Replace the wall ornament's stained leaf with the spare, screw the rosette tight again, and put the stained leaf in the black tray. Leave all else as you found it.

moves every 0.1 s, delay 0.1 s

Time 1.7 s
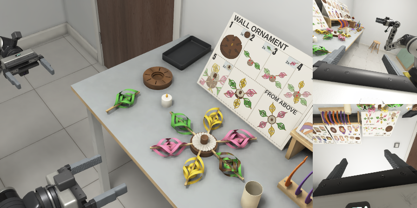C545 R475674370583507555445522581110e421739321 L402702481566507426426494433110e322750498

hold
R500498500 L500498500
R500493500e500493500 L500493500e500493500
R500487500e499487501 L500487500e500486499
R500481500e499482501 L500481500e500481499
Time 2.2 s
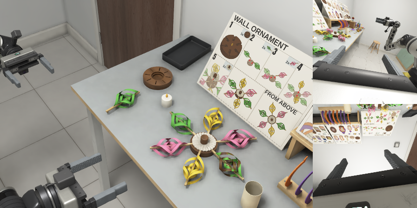C545 R475671370583507555445522581110e421736321 L402699481566507426426494433110e322747498

R500477500e502477499 L500477500e501478501
R500474500e504473497 L500473500e502476503
R500476500e502476498 L500476500e501478502
R500479500e500479500 L500480500e499480500
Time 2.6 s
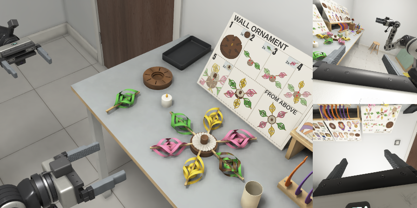C545 R475660370583507555445522581110e422725320 L402688481567507426426494433110e323737499

R500480500e499481501 L500481500e499480499
R500479500e500479500 L500479500e500479500
R500479500e501479500 L500478500e500479500
R500480500e500480500 L500479500e500480500
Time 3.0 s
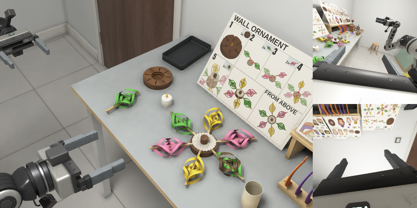C545 R475651370583507555445522581110e422716321 L402679481567507426426494433110e323728499

R500481500e499481500 L500481500e499480499
R500479500e500479500 L500480500e500480500
R500480500e500480500 L500480500e500480500
R500481500e499481500 L500481500e500481500
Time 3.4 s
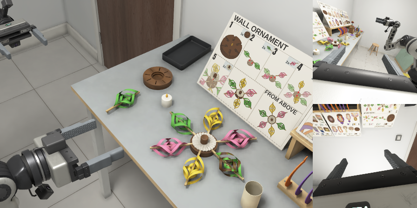C545 R475642370583507555445522581110e422707320 L402670481567507426426494433110e323719499

R500482500e498483501 L500482500e499481499
R500486500e495486503 L500486500e497483496
R500492500e496493503 L500493500e498490497
R500498500 L500498500
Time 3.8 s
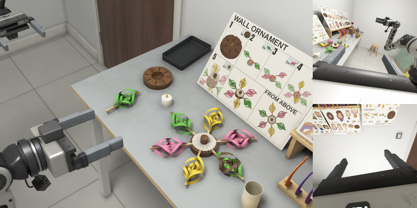C545 R475636370583507555445522581110e421701321 L402664481566507426426494433110e322712497

hold
hold
hold
hold
B500500497
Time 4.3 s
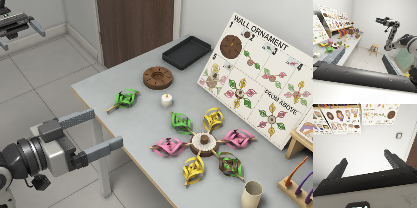C545 R475636370583507555445522581110e421702321 L402664481566507426426494433110e322712498

B500500490
B500500479
R500500499 B500500468
B500500458
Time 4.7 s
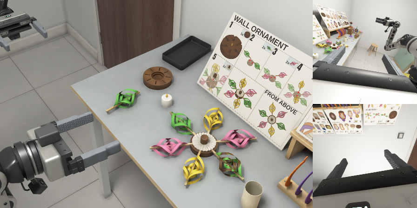C545 R473636364586507551449522583110e416702317 L405664478563507423423494436110e328712498

R500500499 L501500499 B500500449
B500500441
R499500499 B500500434
B500500429
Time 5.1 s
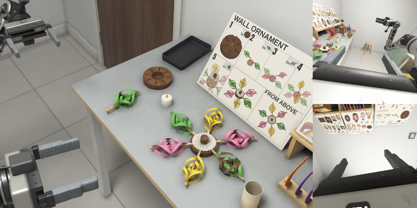C545 R466636342593507536463522590110e400702305 L417664466550507413414494450110e345712499

B500500425
B500500423
B500500422
B500500423
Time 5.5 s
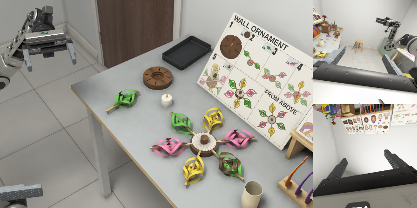C545 R449636315599507514485522596110e376702293 L430664446528507404404494471110e368712495

B500500426
B500500431
B500500436
B500500443
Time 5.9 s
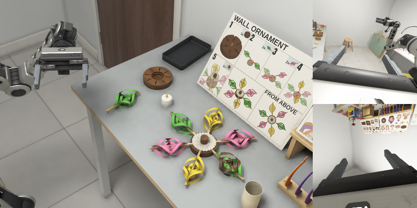C545 R427636293599507492506522597110e352702288 L438664425507507400400494493110e387712486

B500500451
R501499500 B500500460
B500500470
L500500501 B500500481
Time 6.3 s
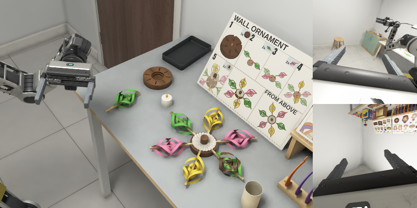C545 R411636281597507478520522595110e338701287 L441664411492507401400494507110e398712480

R501500501
L500500501 B505500504
B514500515
B524501526
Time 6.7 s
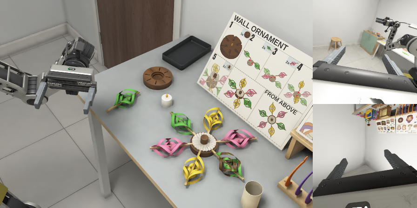C545 R411636280597507477521522595110e341701286 L442664410491507401401494508110e400712480

R503501500 L502501501 B534501536
R502500501 B543502545
B551502554
R502500501 B558503561
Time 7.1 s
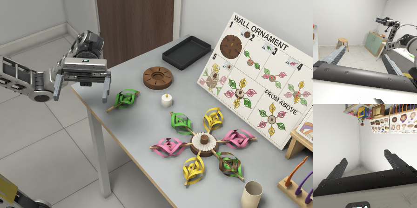C545 R441636289599507488510522597110e374701286 L456664421503507400400494496110e407712486

L500500501 B562504566
B565504569
B566504571
B566504571
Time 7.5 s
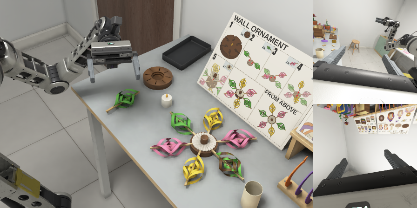C545 R490636311599507509490522597110e426701295 L477664444524507403403494476110e416712498

R500500501 B565504569
B561504565
B556504559
B549503553
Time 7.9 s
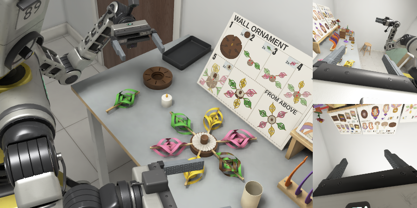C545 R533636344595507529470522593110e472701314 L494664471543507410410494457110e422712510

B541502545
L500499499 B532501535
R498499498 B523500524
B513500513
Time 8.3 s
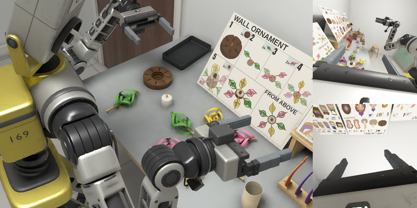C545 R556636368591507541459522588110e496701328 L500664489554507416416494446110e424712518

R499500497 L500500498
R498500498
hold
hold
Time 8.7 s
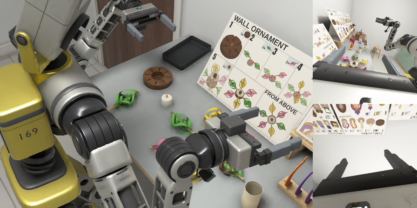C545 R557636370590507542457522588110e497702330 L501664490555507417417494445110e424712518

L500500501
hold
hold
hold
R504504498501500503474 L501502499504500500460
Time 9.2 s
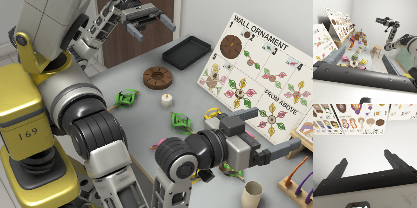C545 R557636370590507542457522588110e497702330 L501664491555507417417494444110e424712518

R508510496503501506500 L502505497509500500460
R511520496506503512500 L505509495517500501460
R513529497508505518500 L507513493524501501479
R513539500511507523500 L508516491530502501500
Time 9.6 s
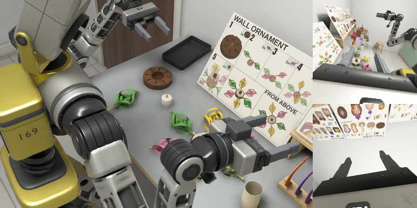C545 R561642369590517540458510590084e496702329 L503667489555523420417504444049e427707524

R510547503513509528500 L509519491534503501500
R506552507514512530500 L510520490536506500500
R501552509513515530500 L511520490536508500500e528474508
R498552510512518530500 L511520489535510499500
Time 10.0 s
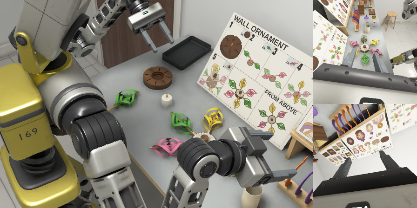C545 R565663371583546533475477594084e495701328 L507675485550561438413529460049e436695530

R497553509511520529500 L512520488534512499500e526471505
R497552508510523528500e502487490 L513521486532516499500e525469504
R498551507509524527500e505480486 L515521484530519498500e525469501
R500551506507526525500e509474485 L517523482527522497500e525474496
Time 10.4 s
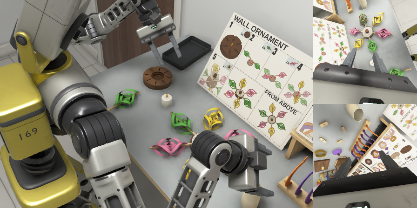C545 R564686374565574519520460590084e496696324 L513684479541585466410543498049e447683531

R502550505505527524500e515468487 L518524480525526497500
R502543504503525520500e518468491 L519525477521529497500
R502536503502521516500e518476498 L521526475518531496500
R501525502502516511500 L521526473514533497500
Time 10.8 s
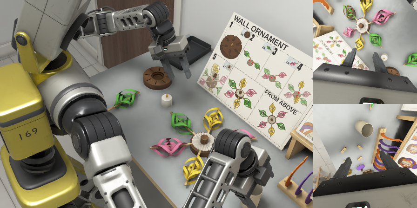C545 R564707376541591503563469571084e503683321 L521695469535592482422539548049e458678524

R501515501501510507500 L521526472512534499500
R500507501500505504500 L520526472511534501500
L519526473511534503500
R500500500 L518525475512534507500
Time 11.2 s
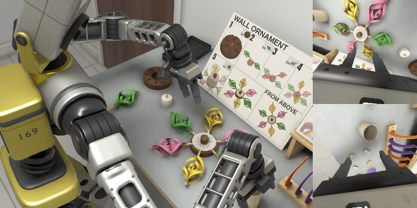C545 R565713377532595499575475561084e506682322 L530707457527595484458526587049e468675514

L516523477512532509500
L513519481511527510500
L510516485510522510500
L507511490508516508500
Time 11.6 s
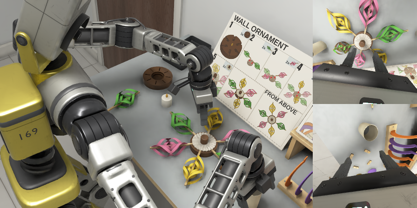C545 R565713377532595499575475562084e506682322 L536717448507600494498506600049e478670495

L504506494505510505500
L502503498
L501501499
L500500500500500500500
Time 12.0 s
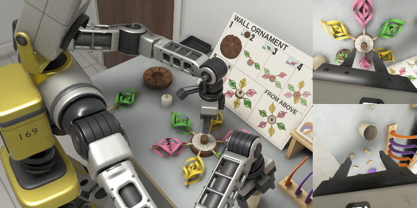C545 R565713377533595499575475562084e506682322 L538719446500600500511500599049e480668489

hold
L500500500
L501504500
L501509499
L500515498
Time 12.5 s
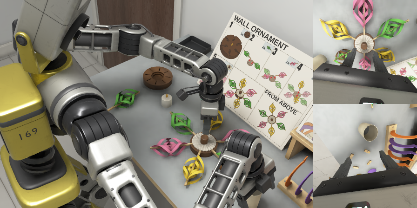C545 R565713377532595499575475562084e506682322 L538721446500600500511500599049e480669489

L500519499
L501522499
L500524499
L500521499
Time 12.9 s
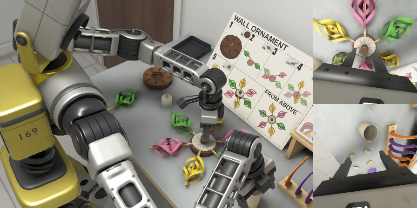C545 R565713377532595499575475562084e506682322 L538730445500600500511500599049e480673487

L500516500
L500510500
L500507500
hold
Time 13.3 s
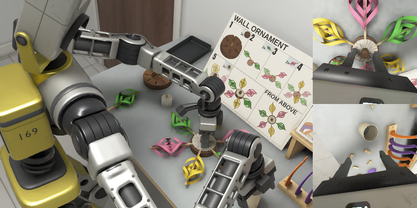C545 R565713377533595499575475562084e506682322 L538736445500600500511500599049e479676486

hold
hold
L500500500500500500460
L500500500500500500460
L500500500500500500460
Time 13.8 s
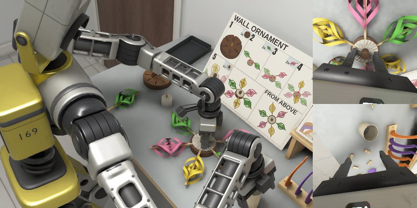C545 R565713377533595499575475562084e506682322 L538736445500600500511500599029e479676486

L500500500500500500490
L500501500500500500490
L500504500500500500490
L500506500500496500500e499506497
L500506500500488500500e499507497
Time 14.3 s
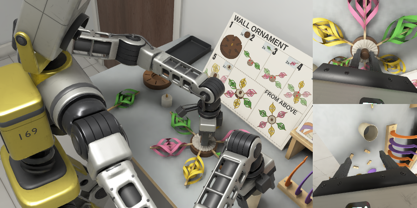C545 R565713377533595499575475562084e506682322 L538736445500600500509500600025e479676486

L500506500500474500500e499506498
L500505500500459501500e498506498
L499504500500449501500e498507497
L500504500500445500500
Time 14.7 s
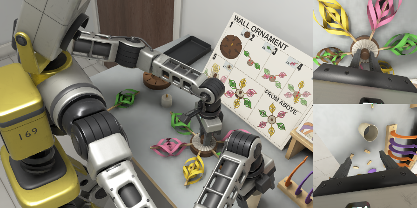C545 R565713377532595499575475562084e506682322 L538736445500600500455500590024e479678485

L500504500500445500500
L500504500500445500500
L500504500500445500500
L500504500500445500500
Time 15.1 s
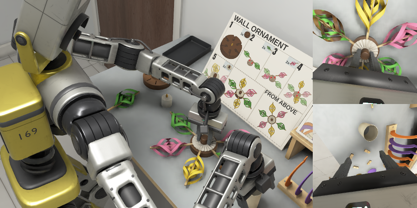C545 R565713377533595499575475562084e506682322 L538736445500600500404500528024e478680484

L500504500500445500500e497510496
L500504500500446500500
L500504500500446500500
L500504500500445500500
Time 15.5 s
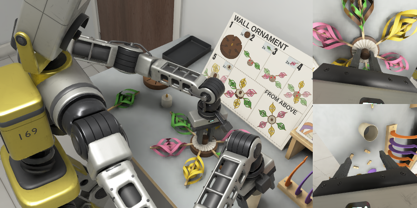C545 R565713377533595499575475562084e506682322 L538736445500600500414500450024e477683483

L500504500500445500500
L500504500500445500500
L500504500500445500500
L500504500500445500500e499504498
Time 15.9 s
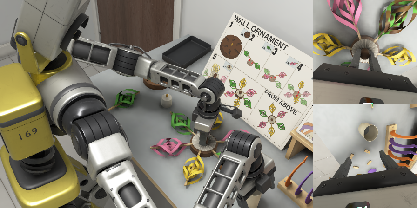C545 R565713377533595499575475562084e506682322 L538736445500600500478500402024e476685482

L500504500500445500500e501499501
L500504500500445500500
L500504500500445500500e500501500
L500504500500445500500e500501500
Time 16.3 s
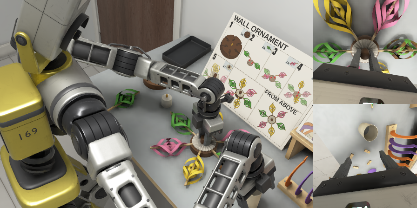C545 R565713377533595499575475562084e506682322 L538736445500600500557500418024e477685482

L500504500500445500500
L500504500500445500500e499502500
L500504500500446500500e499502500
L500504500500446500500e500500500
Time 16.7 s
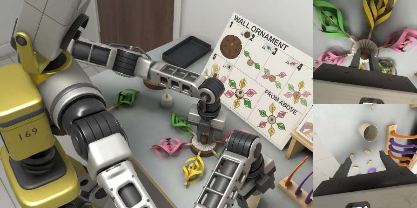C545 R565713377533595499575475562084e506682322 L538736445500600500599500485024e477685482

L500504500500453500500e499500501
L500504500500467500500
L500502500500481500500
L500499500
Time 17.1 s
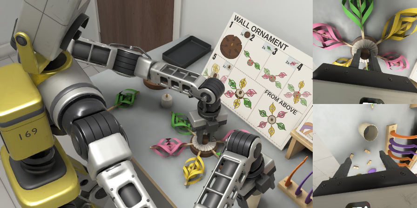C545 R565713377533595499575475562084e506682322 L538736445500600500594500535024e477685482

L500498500500498500511
hold
hold
L500499500
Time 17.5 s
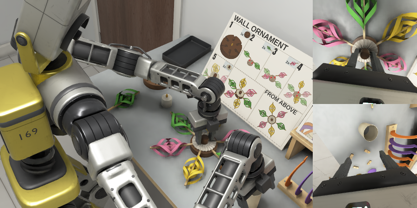C545 R565713377532595499575475562084e506682322 L538736445500600500593500537035e477685482

L500499500500512500500
L500500500500533500500
L500501501500548500500
L500500501500553500500
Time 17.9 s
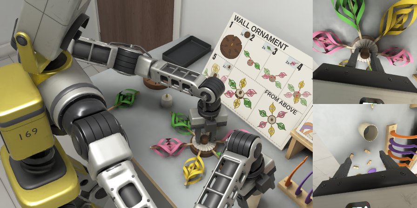C545 R565713377533595499575475562084e506682322 L538736445500600500600500495035e477683483

L500500500500553500500
L500500499500553500500
L500500500500553500500
L500500500500553500500
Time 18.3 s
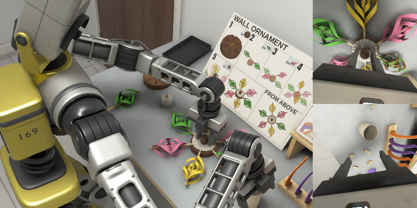C545 R565713377533595499575475562084e506682322 L538735445500600500566500425035e478680485

L500500500500553500500
L500500500500553500500
L500500500500552500500e501498501
L500500500500552500500
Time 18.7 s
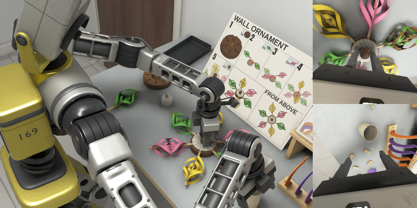C545 R565713377532595499575475562084e506682322 L538735445500600500492500400035e479678486

L500500500500553500500
L500500500500553500500
L500500500500553501500
L500500501500553501500
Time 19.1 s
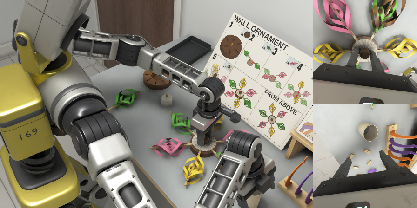C545 R565713377533595499575475562084e506682322 L538735445500600500423500437035e479676486

L500500500499553500500
L500500500499553500500
L500500500500553500500
L500500500500553500500
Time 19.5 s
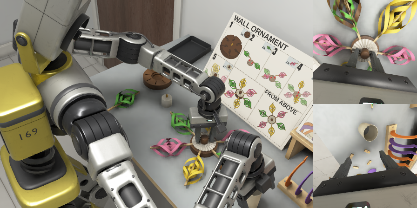C545 R565713377533595499575475562084e506682322 L538735445500600500401500512035e480674487

L500500500500553500500
L500500500500553500500
L500500500500553500500e500499500
L500500500500553500500
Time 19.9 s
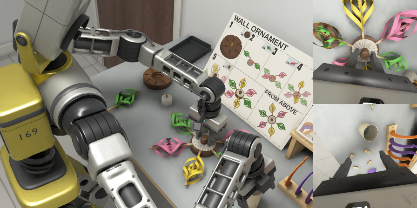C545 R565713377533595499575475562084e506682322 L538735445500600500439500580035e480672487

L500500500500553500500
L500500500500552500500
L500500500500540500500
L500500500500520500500
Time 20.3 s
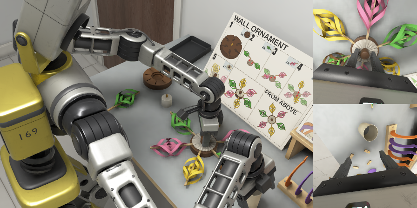C545 R565713377533595499575475562084e506682322 L538736445500600500508500600035e480671487

hold
hold
L500500500500500500465
hold
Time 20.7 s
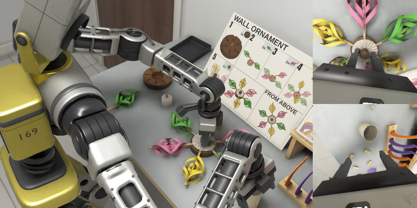C545 R565713377532595499575475562084e506682322 L538735445500600500513500599025e480671487

hold
hold
L500500500500498500500
L500502500500492500500
L500504500500483500500
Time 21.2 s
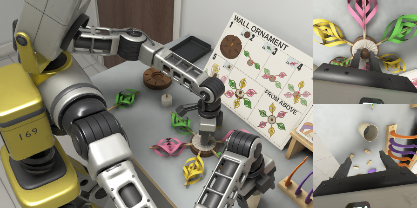C545 R565713377532595499575475562084e506682322 L538736445500600500510500599025e480671487

L500504500500467500500
L500504500500453500500
L500504500500447500500e498508499
L500504500500445500500
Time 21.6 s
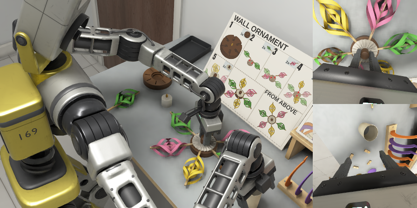C545 R565713377533595499575475562084e506682322 L538735445500600500457500590024e480672486

L500504501500445500500
L500504501500445500500
L500504501500445500500
L500504501500445500500
